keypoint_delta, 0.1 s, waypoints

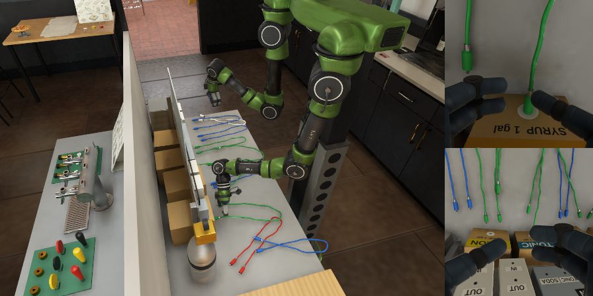R -65 877 1357, 5 98 -17, 44 -17 -88, 23, tips 0 -21 130, 12 19 131, -12 20 131. L -20 1151 847, -6 100 -1, 20 0 -98, 23, tips 0 21 130, 12 -20 131, -12 -20 130. Base. Camera 1229, -1 66 75, 100 2 0

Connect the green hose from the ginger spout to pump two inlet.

R500500500497501505500500496t500499500i500501500 L501500537504501506504500497t500500500i500500500m500500500 B501500500
